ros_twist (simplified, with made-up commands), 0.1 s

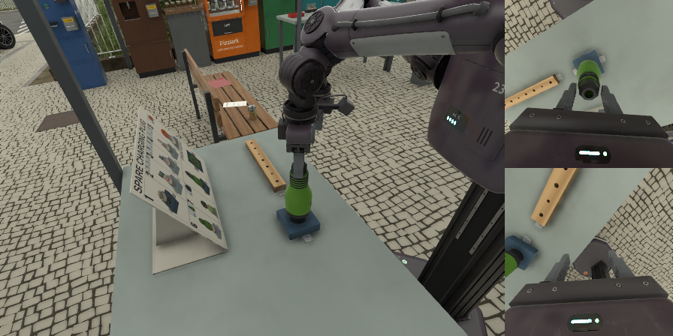R 385 -251 149, 0 0 -100, -57 -82 0, 72. L 497 -32 206, 0 0 -100, 32 95 0, 46. Base. Camera 633 435 583, -5 -79 -62, -99 13 -9

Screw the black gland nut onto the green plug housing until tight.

right_twist: {linear: {x: 0.000, y: 0.000, z: 0.000}, angular: {x: 0.00, y: 0.00, z: 0.00}}
right_gripper: {position: 0.072}
left_twist: {linear: {x: -0.005, y: -0.001, z: 0.004}, angular: {x: -0.03, y: -0.07, z: 0.03}}
left_gripper: {position: 0.005}
cmd_vel: {linear: {x: 0.000, y: 0.000}, angular: {z: 0.00}}
